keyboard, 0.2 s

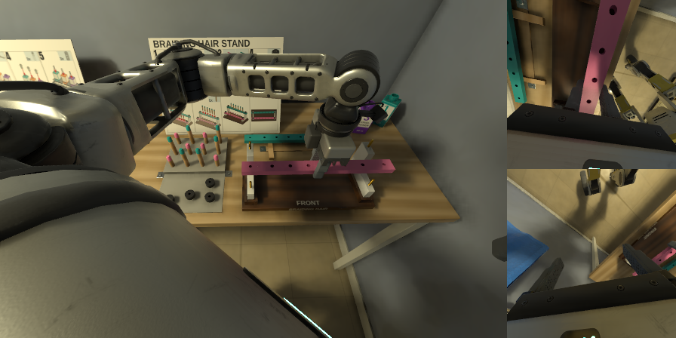R 303 199 17, 0 100 0, -80 0 60, 110. L 148 352 276, 0 100 0, 1 0 -100, 29. Base. Head 37 53. Camera 491, 0 79 61, 100 0 0

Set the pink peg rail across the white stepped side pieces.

L> d1 f22 s5 x29
